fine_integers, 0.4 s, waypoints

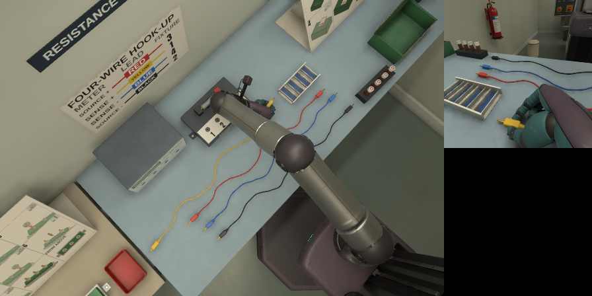R 569 -184 14, 6 -65 -76, -100 -9 1, 2, tips 16 33 124, 16 57 126, 6 44 71, -10 40 63, -21 39 57. Base. Camera 406 242 1160, 15 -16 -98, -72 -69 0
56887,-18424,1378,19019,-17261,7033,196,1609,3306,12438,1591,5651,12586,630,4352,7105,-985,3996,6276,-2096,3939,5666,0,0,0

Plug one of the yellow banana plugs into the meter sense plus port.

56874,-18352,1375,19015,-17257,7020,59,1609,4106,12242,1788,4746,12284,633,4361,6608,-979,3991,5880,-2077,3943,5388,24,61,-2
